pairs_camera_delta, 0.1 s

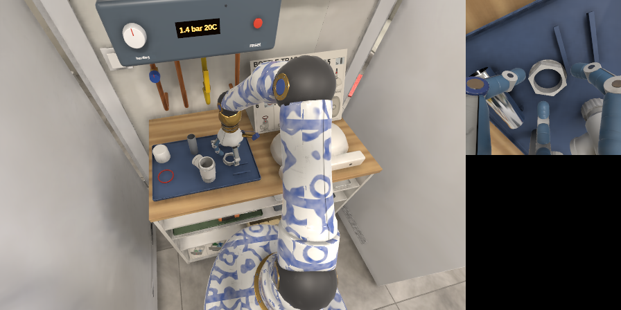R -9 -5 852, 0 60 80, -61 63 -47, 63, tips 0 -35 146, 41 24 146, -31 18 146. Base. Camera 713, 0 -60 -80

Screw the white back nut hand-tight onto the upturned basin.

position x=-1 y=+1 z=+0 rotation rx=+0.0 ry=-12.4 rz=-16.3 grip=+7 thumb thumb_x=+0 thumb_y=-6 thumb_z=+1 index index_x=-1 index_y=+0 index_z=+0 middle middle_x=-3 middle_y=+3 middle_z=+1 | base forward=+0 left=+0 turn_left=+0.0
